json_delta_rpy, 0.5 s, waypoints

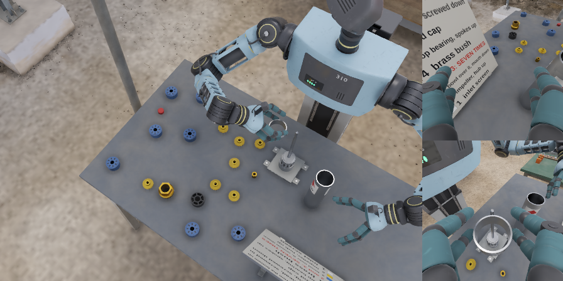R 300 -58 333, -51 70 -50, 81 59 0, 50, tips 19 -33 131, 19 33 131, -19 35 131, -19 -35 131. L 425 253 222, 48 -72 -50, -83 -56 0, 112, tips 19 66 131, 19 -66 131, -19 -66 131, -19 66 131. Base. Camera 923 154 1477, -35 -28 -89, -58 82 -3

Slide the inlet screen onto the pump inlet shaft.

{"right": {"position": {"x": -24.7, "y": 32.9, "z": -0.4}, "rotation": {"roll": 0.0, "pitch": -0.2, "yaw": 0.0}, "grip": 0.46, "thumb": {"thumb_x": 0.0, "thumb_y": -0.1, "thumb_z": 0.0}, "index": {"index_x": 0.0, "index_y": 0.3, "index_z": 0.0}, "middle": {"middle_x": 0.0, "middle_y": -15.0, "middle_z": -3.0}, "ring": {"ring_x": 0.0, "ring_y": 15.0, "ring_z": -2.0}}, "left": {"position": {"x": -0.1, "y": 0.0, "z": 0.1}}, "base": {"forward": -0.2, "left": 0.0, "turn_left": 0.0}}
